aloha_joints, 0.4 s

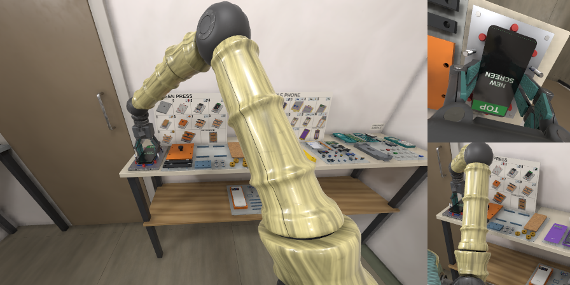R joints 141 8 20 86 -21 -60 53, 831 -131 41, 0 1 -100, 52 85 1, 75. Torso joints 408. Base. Head -35 28. Camera 125 -52 432, 72 -50 -48, -57 -82 0
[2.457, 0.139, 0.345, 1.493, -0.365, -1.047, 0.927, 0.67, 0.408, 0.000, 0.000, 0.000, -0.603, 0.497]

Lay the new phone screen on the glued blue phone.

[2.455, 0.140, 0.343, 1.496, -0.365, -1.042, 0.926, 0.65, 0.408, 0.000, 0.000, 0.000, -0.602, 0.496]
